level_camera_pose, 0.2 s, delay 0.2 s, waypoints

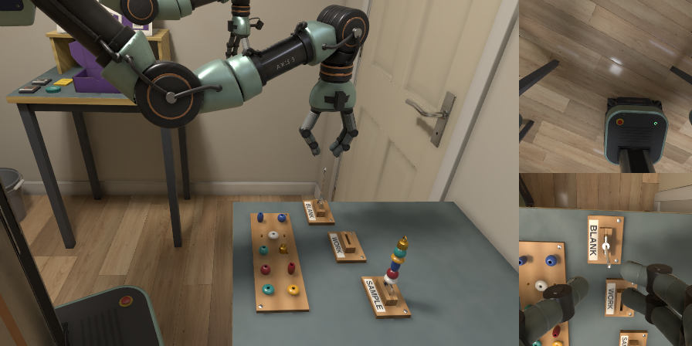R 154 327 641, 4 100 2, 99 -4 15, 24, tips 0 -21 145, 12 20 146, -12 20 146. L -53 295 1185, 0 100 0, 46 0 -89, 126, tips 0 75 145, 12 -74 147, -12 -74 147. Base. Camera 502, 2 52 85, 100 -4 0
R539582410504600502599496515024t500500500i500500500m500500500 L487574546500600500546500411126t500500500i500500500m500500500 B500500500

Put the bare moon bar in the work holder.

R537580420500600500600500506024t500499500i500501500m500501500 L486574546500600500546500411126 B500501500
